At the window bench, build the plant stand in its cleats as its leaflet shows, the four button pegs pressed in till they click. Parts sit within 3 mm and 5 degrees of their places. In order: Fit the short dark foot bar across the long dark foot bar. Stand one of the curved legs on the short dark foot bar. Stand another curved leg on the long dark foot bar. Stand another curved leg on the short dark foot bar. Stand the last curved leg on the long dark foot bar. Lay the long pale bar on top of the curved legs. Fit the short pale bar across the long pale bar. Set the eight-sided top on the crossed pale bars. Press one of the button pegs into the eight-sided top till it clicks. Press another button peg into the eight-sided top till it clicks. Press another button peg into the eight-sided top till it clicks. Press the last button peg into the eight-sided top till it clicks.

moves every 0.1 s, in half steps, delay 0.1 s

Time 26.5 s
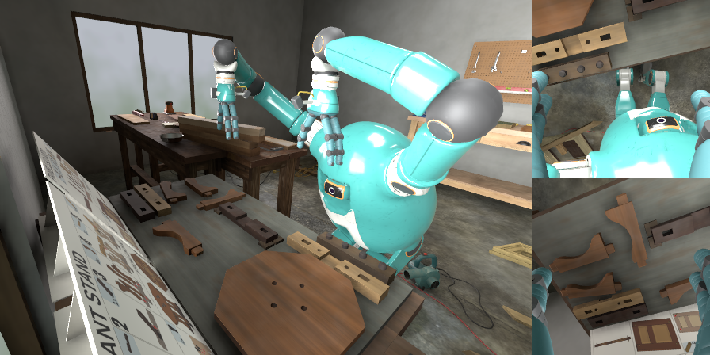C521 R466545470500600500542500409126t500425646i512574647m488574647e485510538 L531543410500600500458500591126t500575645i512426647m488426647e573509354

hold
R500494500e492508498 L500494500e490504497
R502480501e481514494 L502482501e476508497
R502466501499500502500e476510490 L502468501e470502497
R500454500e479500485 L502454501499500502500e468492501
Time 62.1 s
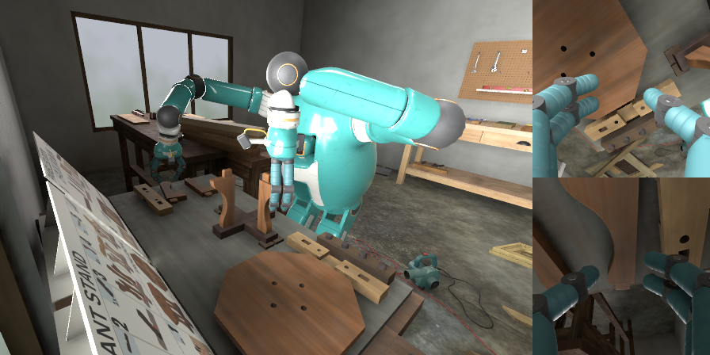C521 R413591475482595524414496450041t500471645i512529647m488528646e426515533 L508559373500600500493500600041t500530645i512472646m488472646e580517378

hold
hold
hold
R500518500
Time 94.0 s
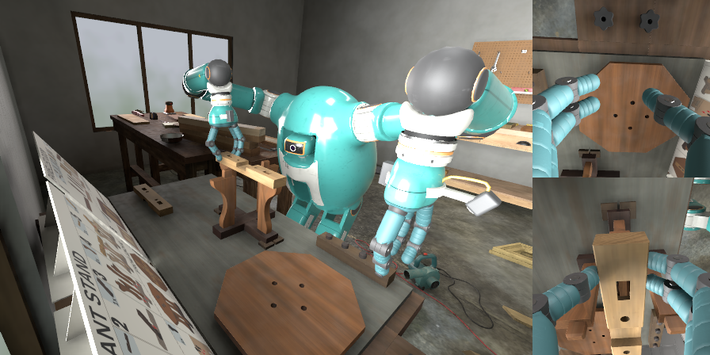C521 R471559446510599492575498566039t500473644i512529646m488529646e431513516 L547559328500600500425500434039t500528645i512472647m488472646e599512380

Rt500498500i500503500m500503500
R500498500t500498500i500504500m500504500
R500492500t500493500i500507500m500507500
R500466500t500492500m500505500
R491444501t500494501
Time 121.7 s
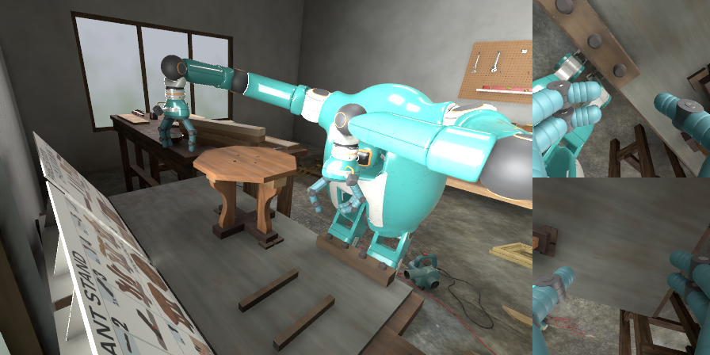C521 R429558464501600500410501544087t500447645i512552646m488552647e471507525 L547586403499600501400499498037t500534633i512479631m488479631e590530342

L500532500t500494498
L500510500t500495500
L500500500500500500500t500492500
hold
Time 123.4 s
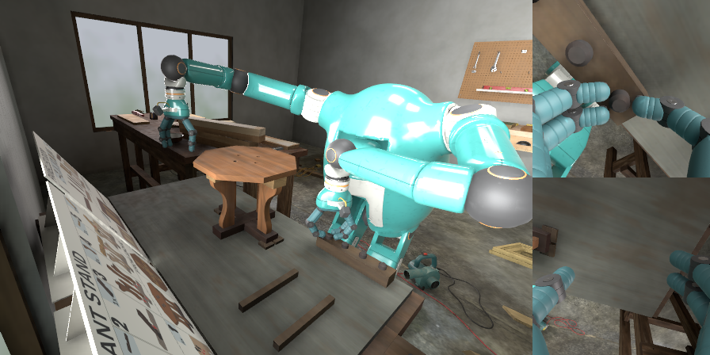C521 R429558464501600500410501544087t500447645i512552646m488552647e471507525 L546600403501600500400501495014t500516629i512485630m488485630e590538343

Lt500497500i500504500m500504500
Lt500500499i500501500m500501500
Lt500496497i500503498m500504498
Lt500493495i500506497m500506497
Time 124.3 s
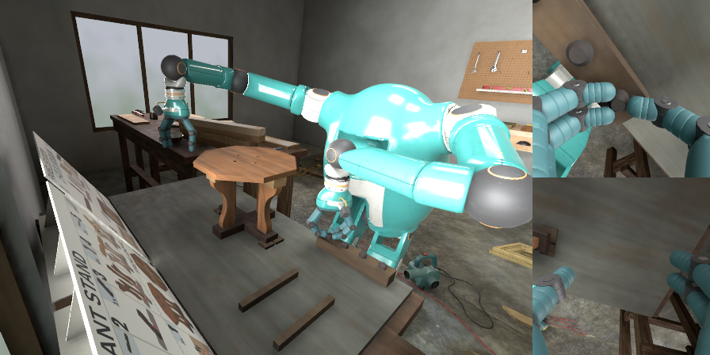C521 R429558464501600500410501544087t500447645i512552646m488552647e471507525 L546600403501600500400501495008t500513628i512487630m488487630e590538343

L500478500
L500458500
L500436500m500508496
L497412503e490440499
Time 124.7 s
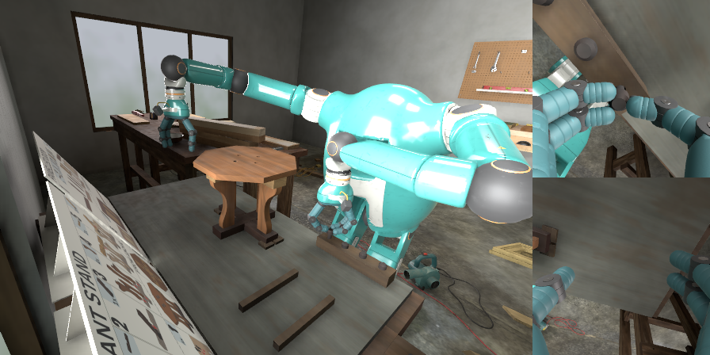C521 R429558464501600500410501544087t500447645i512552646m488552647e471507525 L546593403501600500400501495008t500513629i512488630m488487630e589533342

L490394505t500493496m500507496e484428503
Re502492501 L480386511i500507497
L472390516500500500500t500493497
L461396524t500494497m500507497
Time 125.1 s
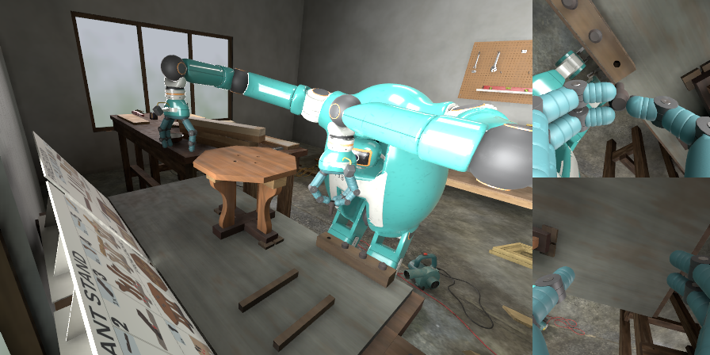C521 R429557464500600500410501544087t500447645i512552646m488552647e471506525 L543570404500600500400500495008t500513629i512488630m488487630e584517345

L449400528e460426536
L437410533i500506497m500506497e455418549
L430420537e451434556
L422432543t500495498i500505497m500505497e450438566
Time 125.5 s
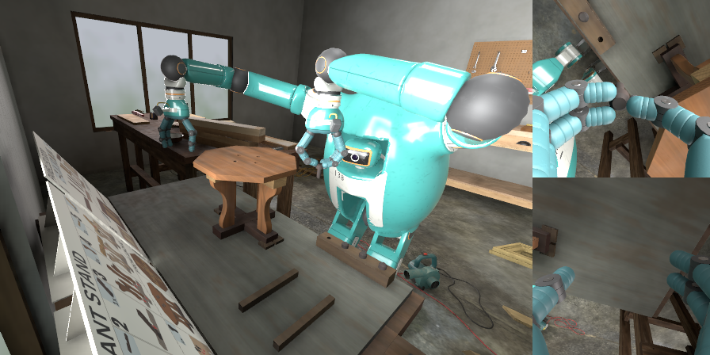C521 R429558464501600500410501544087t500447645i512552646m488552647e471506525 L531548411501600500400501495008t500513629i512488631m488488631e574501355

L412442546e449442576
L405454548e445462583
L402470551t500496498e443480589
L398484552i500504497
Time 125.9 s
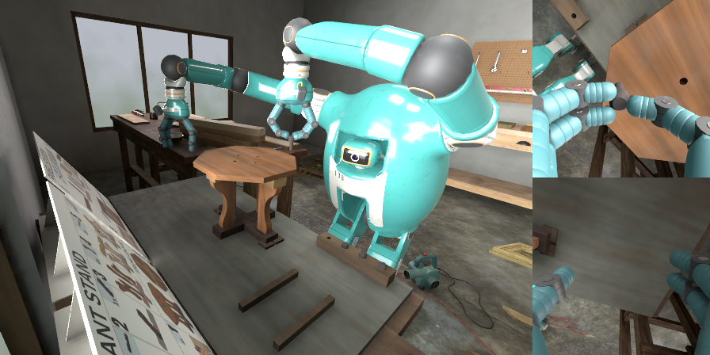C521 R429557464500600500410501544087t500447645i512552646m488552647e471506525 L511536421501600500400501495008t500513629i512488631m488488631e562492374

L397498550m500504497
L404516548
L411532544
L436544530
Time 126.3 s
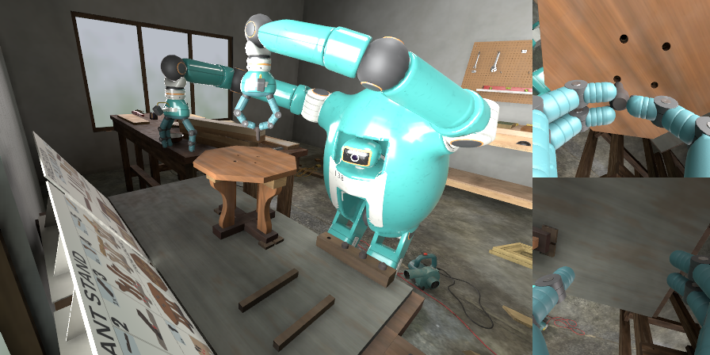C521 R429558464500600500410501544087t500447645i512552646m488552647e471506525 L489537432502600500400502495008t500513629i512488630m488488631e550494399

L464550516t500495497i500505497m500505497
L484536503
L496514499501500503500
L500502500
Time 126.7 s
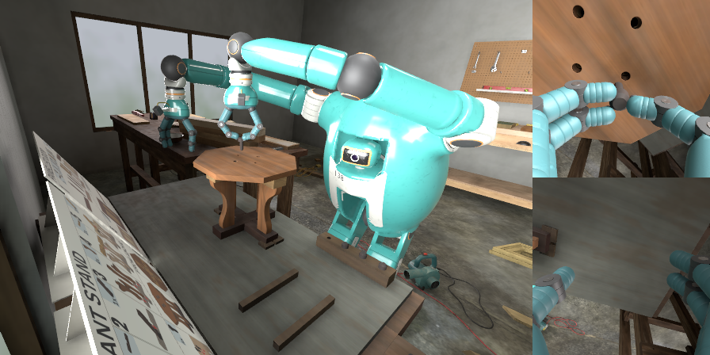C521 R429558464501600500410501544087t500447645i512552646m488552647e471506525 L482545435501600500400501495008t500513629i512488630m488488630e548499403

hold
hold
hold
L494504494499500502500
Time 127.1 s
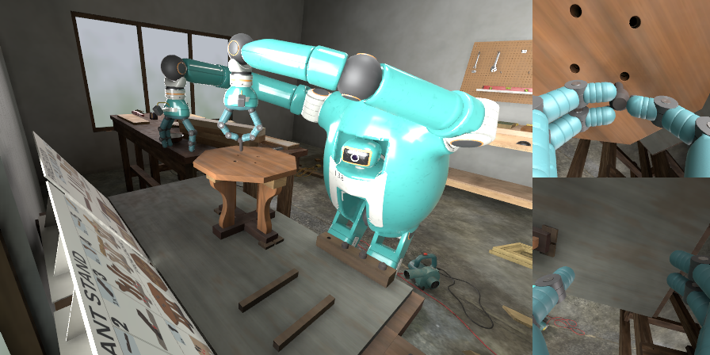C521 R429558464501600500410501544087t500447645i512552646m488552647e471506525 L482545435500600500400500495008t500513629i512488630m488488630e548499403

L491508489499500504500
L492510491499500504500
L497508497
L500506500
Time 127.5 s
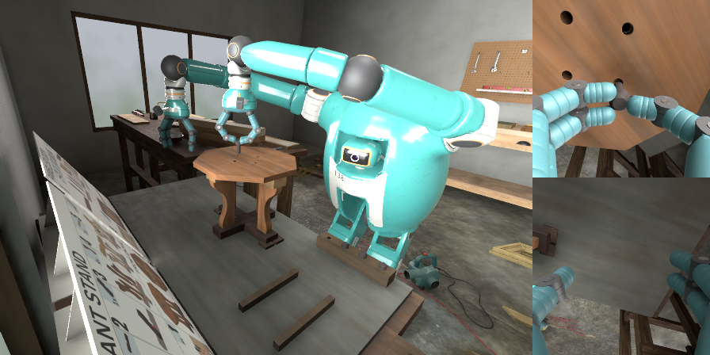C521 R429558464501600500410501544087t500447645i512552646m488552647e471506525 L481547433498600499400498495008t500513629i512488630m488488630e548499402

L500508500
L500510500
L500510500
L500506500
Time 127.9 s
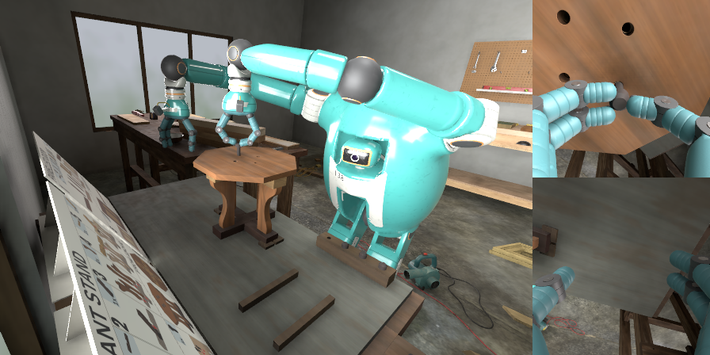C521 R429558464501600500410501544087t500447645i512552646m488552647e471506525 L481549434498600499400498495008t500513629i512488630m488488630e548500401

hold
hold
L500510500503500499500t500493496i500507496m500507496
L500518500t500487492i500512493m500512493
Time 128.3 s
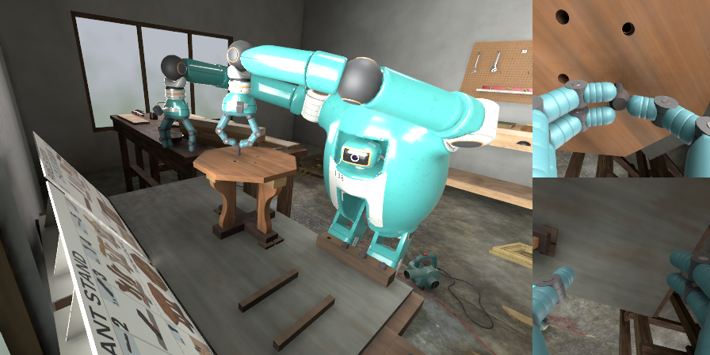C521 R429557464501600500410501544087t500447645i512552646m488552647e471506525 L481550434498600500400498495008t500513629i512488630m488488631e548501401

L501520498t500482487i500516490m500516489
L503520499
L502522501t500481487i500516490m500517489
L500526500
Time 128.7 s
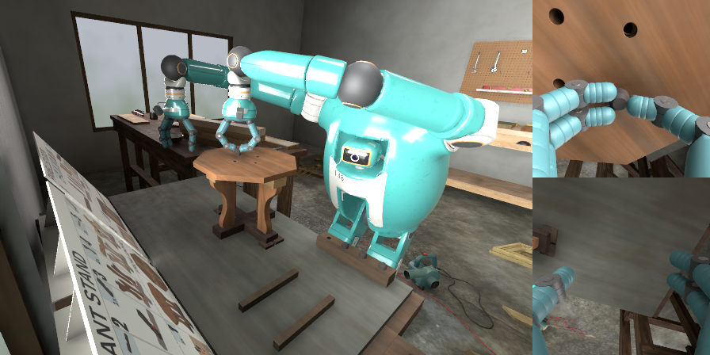C521 R429557464500600500410501544087t500447645i512552646m488552647e471506525 L481553433498600500400498495008t500513629i512488630m488488630e548503399

L500530500
L500528500
L500526500
L500524500501500498500
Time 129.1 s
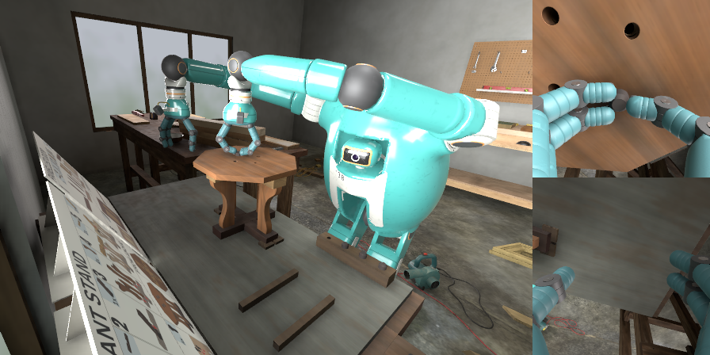C521 R430557464500600500410501544087t500447645i512552646m488552647e471506525 L481555433497600501400497495008t500513628i512488630m488487630e548504398

L500524500
hold
hold
L498520499
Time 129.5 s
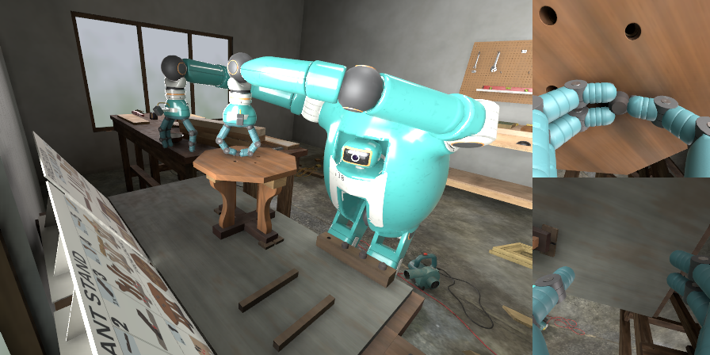C521 R429558464501600500410501544087t500447645i512552646m488552647e471506525 L481556434498600501400498495008t500513629i512488630m488487630e548504398

L498522499
hold
hold
L498516499t500485491i500513494m500513494
L500510500t500495497i500505498m500505498
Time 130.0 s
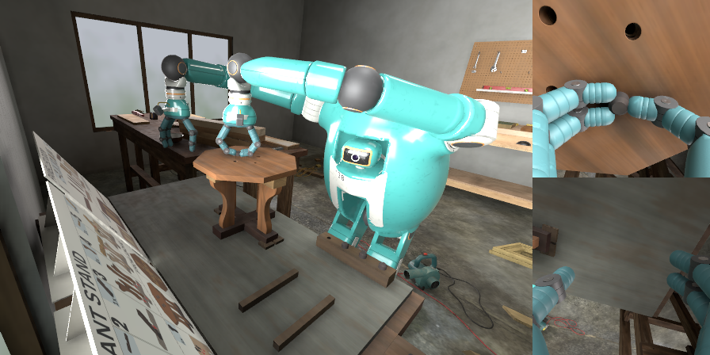C521 R429558464501600500410501544087t500447645i512552646m488552647e471506525 L481556433498600501400498495008t500513629i512488629m488487630e547505398

L500506500t500501500i500499500m500499500
L498504499t500502500i500498500m500498500
L500500500t500504500i500496500m500497500
L502492501m500497500
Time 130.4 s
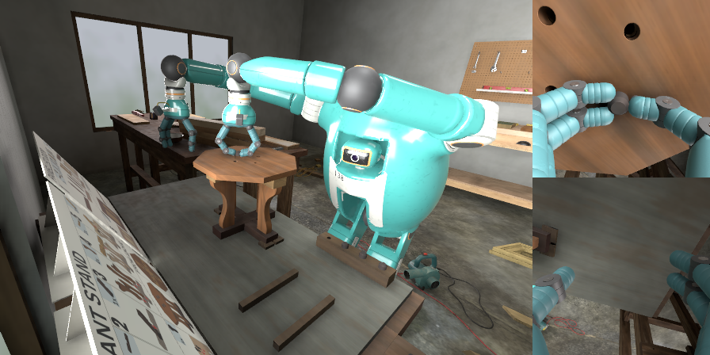C521 R429558464501600500410501544087t500447645i512552646m488552647e471506525 L481556433499600501400499495012t500515629i512486629m488486630e547504398

L509462497m500497500
L523434488
L551436472t500501501i500499501m500499501
L579454455i500499501
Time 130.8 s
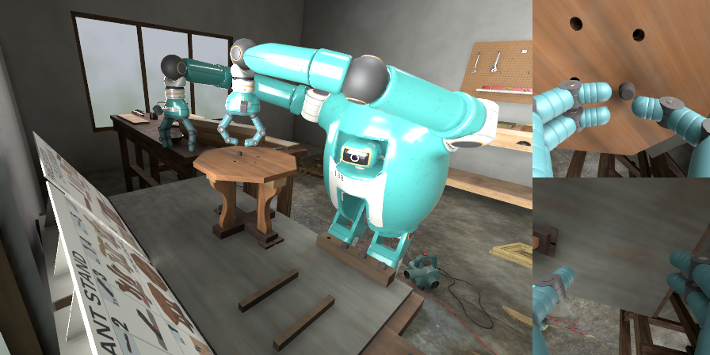C521 R429557464500600499410501544087t500447645i512552646m488552647e471506525 L487545431498600501400498495017t500518629i512484630m488483630e551498392

L594474445501500498500t500501501
L599490443i500499500
L601502443i500499500
L601512443499500496500
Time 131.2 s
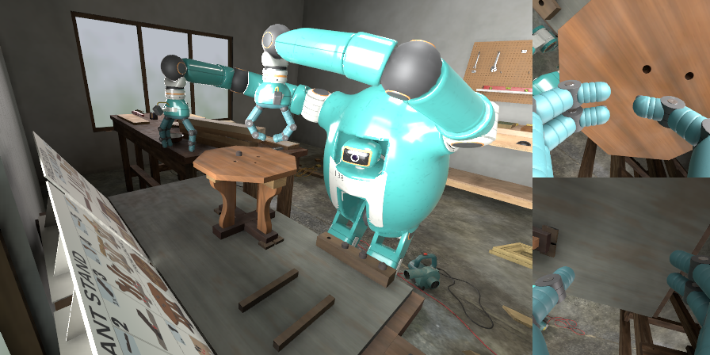C521 R429557464501600500410501544087t500447645i512552646m488552647e471506525 L508541419498600501400498495018t500519629i512483630m488483631e564495369

L601524445
L599532445
L596542446
L591552449
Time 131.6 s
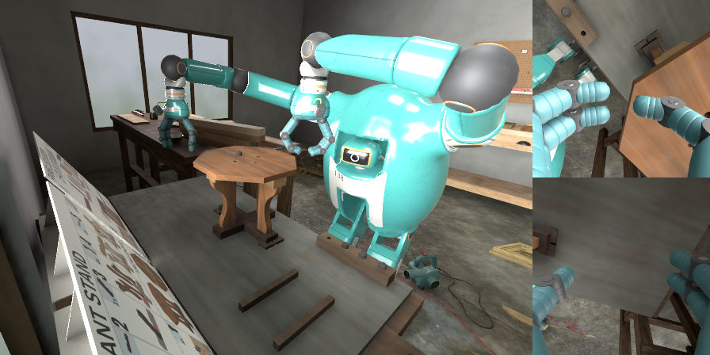C521 R429557464501600500410501544087t500447645i512552646m488552647e471506525 L530548407499600500400499495019t500519630i512483630m488483631e580499352

L584566453
L576576457
L566586462
L554594468
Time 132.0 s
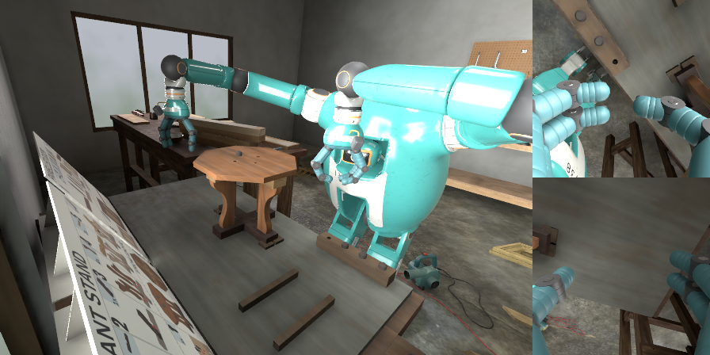C521 R429557464501600500410501544087t500447645i512552646m488552647e471506525 L548564398499600501400499495019t500519630i512483630m488483631e596508341

L539604474499500497500
L526606483
L516592490
L506568495e505536497
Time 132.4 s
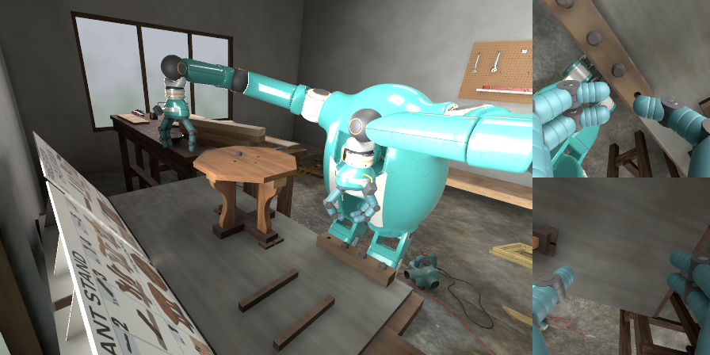C521 R429558464501600500410501544087t500447645i512552646m488552647e471506525 L554586394500600500400500495019t500519630i512483630m488483631e602521337

L501538498
L500512500
hold
hold
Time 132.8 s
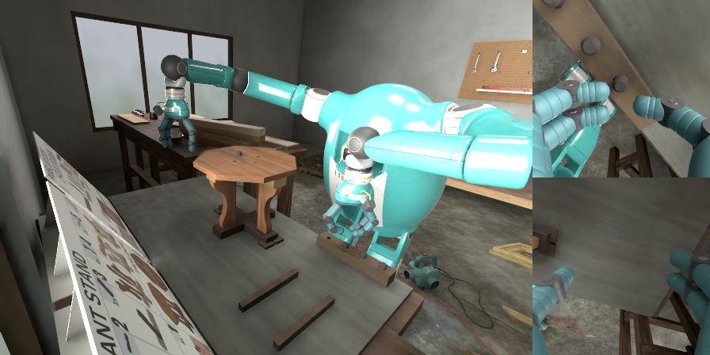C521 R429558464501600500410501544087t500447645i512552646m488552647e471506525 L555591394500600500400500495019t500519630i512483630m488483631e602523337

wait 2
L498516499
L498534499
L500536500
L500530500
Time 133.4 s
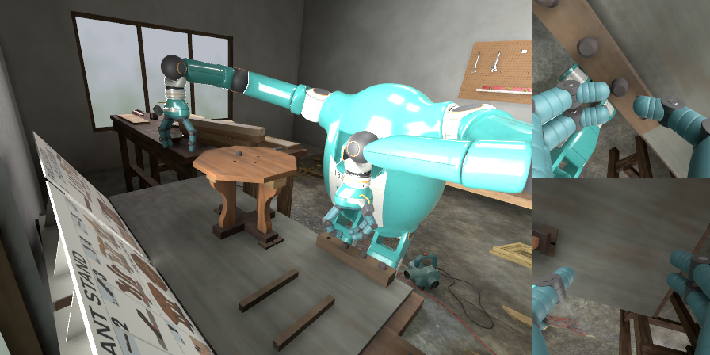C521 R429558464501600500410501544087t500447645i512552646m488552647e471506525 L554596394500600500400500495019t500519630i512483630m488483631e602527337

L500524500500498500500
L500518500
L500510500
hold
